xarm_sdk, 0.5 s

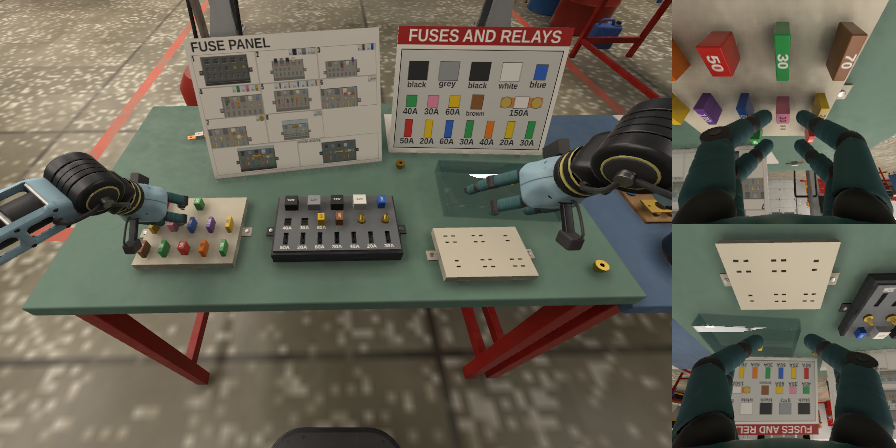R 474 -295 170, 50 1 -87, -2 100 0, 41, tips 18 -29 131, 19 29 131, -19 66 131, -19 -66 131. L 542 350 55, 50 2 -87, -2 100 1, 24, tips 18 20 131, 19 -20 131, -19 -20 131, -19 20 131. Base. Head 0 52. Camera 128 0 541, 62 0 -78, 0 -100 0
right.set_servo_cartesian([474.1, -294.9, 169.9, -179.9, 30.0, -179.0])
right.set_gripper_position(313)
right.move_thumb(18.1, -28.8, 130.9)
right.move_index(18.6, 28.6, 130.9)
right.move_middle(-18.6, 66.1, 131.3)
right.move_ring(-18.6, -66.3, 131.3)
left.set_servo_cartesian([542.2, 350.0, 54.9, 179.4, 29.9, -179.4])
left.set_gripper_position(184)
left.move_thumb(18.5, 20.2, 131.0)
left.move_index(18.6, -20.2, 131.1)
left.move_middle(-18.6, -19.9, 130.9)
left.move_ring(-18.6, 19.9, 131.1)
base.move(0.0, 0.0, 0.0)
head.move(0.0, 51.5)

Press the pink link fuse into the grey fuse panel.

right.set_servo_cartesian([474.0, -294.9, 169.9, -180.0, 30.0, -179.0])
right.move_thumb(18.2, -29.6, 130.9)
right.move_index(18.6, 28.4, 130.7)
right.move_middle(-18.6, 66.3, 131.4)
right.move_ring(-18.6, -66.0, 131.4)
left.set_servo_cartesian([542.3, 349.3, 54.5, 179.4, 29.9, -179.5])
left.set_gripper_position(0)
left.move_thumb(18.4, 10.6, 131.0)
left.move_index(18.6, -11.0, 131.1)
left.move_middle(-18.6, -10.8, 130.9)
left.move_ring(-18.6, 10.7, 131.1)
base.move(-0.1, -0.1, 0.0)
